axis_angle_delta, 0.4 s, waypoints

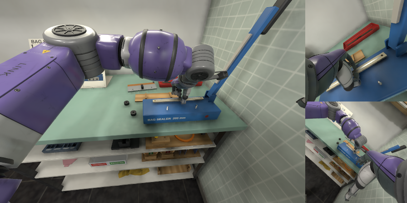R 338 -152 261, 0 0 -100, 80 60 -1, 96, tips 15 -12 123, 21 106 124, 4 106 125, -13 107 122. L 605 55 57, -1 -1 -100, -88 -48 1, 4, tips 17 -33 107, 19 -59 109, 7 -45 63, -10 -43 56. Base. Head 22 37. Camera 215 32 335, 74 30 -61, 37 -93 0

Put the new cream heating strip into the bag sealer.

right position: 0.0 0.0 0.0; thumb: 0.0 0.0 0.0
left position: 0.0 0.1 1.2; rotation: -0.64 -0.77 -0.02 1.0; gripper: 0.0; thumb: 0.2 -0.8 -0.4; index: 0.1 0.8 -0.5; middle: 0.0 0.0 0.1; ring: 0.0 0.0 0.0
base: 0.0 0.0 0.0
